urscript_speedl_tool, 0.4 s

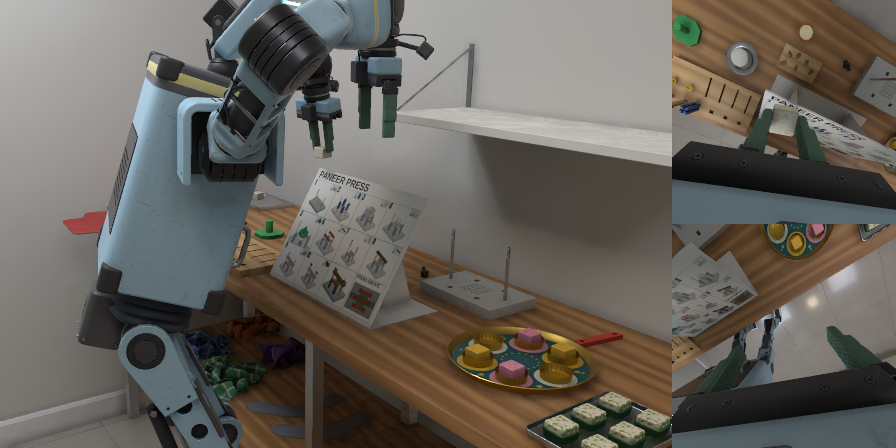R 74 161 1300, 0 100 0, 30 0 -95, 110. L -28 275 1806, 12 98 14, 74 0 -68, 33. Base. Camera 603, 0 25 97, 100 -2 0

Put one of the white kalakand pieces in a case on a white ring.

speedl(in_tool([0.000, 0.000, 0.000, 0.00, 0.00, 0.00]), a=5) # right
rq_move(0) # right
speedl(in_tool([0.000, 0.000, 0.000, 0.00, 0.00, 0.00]), a=5) # left
rq_move(181) # left
set_base([0.006, -0.177, -0.083])
